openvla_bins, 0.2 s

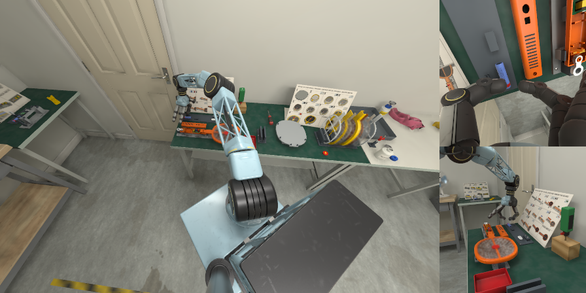R -281 -265 1220, -2 71 71, -39 65 -66, 19, tips 0 -23 158, 30 125 157, 0 20 160, -30 125 157. Camera 913, 0 -57 -82

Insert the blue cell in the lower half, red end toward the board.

128 126 138 128 101 101 32 128 128 128 128 128 128 128 128 128 128 128 128
